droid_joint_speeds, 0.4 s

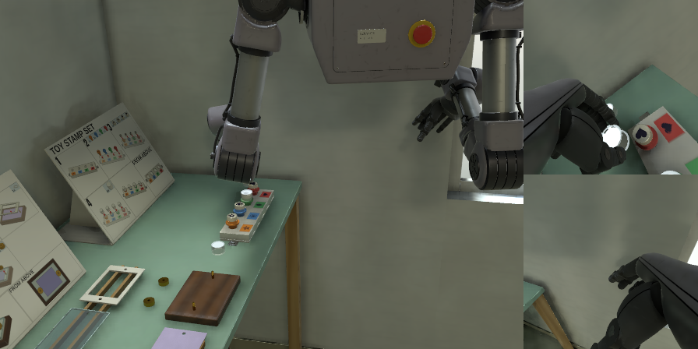R joints -23 0 137 21 -70 24, 361 -179 232, 10 57 -82, 98 -19 -1, 96, tips 15 -12 123, 26 105 124, 5 106 125, -16 106 122, -40 102 103. L joints -5 13 101 21 -60 -14, 449 312 91, 0 0 -100, -97 26 0, 26, tips 15 -26 124, 22 -66 125, 5 -67 125, -12 -41 57, -27 -39 52. Torso joints 570. Base. Camera -1129 215 759, 92 2 -39, 1 -100 -4

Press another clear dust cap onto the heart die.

[0.00, 0.00, 0.00, 0.00, 0.00, 0.00, 0.00, 0.000, 0.000, 0.000, 0.000, 0.000, 0.000, 0.000, 0.000, 0.000, 0.000, 0.000, 0.000, 0.000, 0.000, 0.000, -0.04, -0.19, 0.03, -0.17, 0.00, -0.04, 0.89, 0.000, 0.000, 0.000, 0.000, 0.000, 0.000, 0.000, 0.000, 0.000, 0.000, 0.000, 0.000, 0.000, 0.000, 0.000, 0.000, 0.000, 0.000, 0.000]
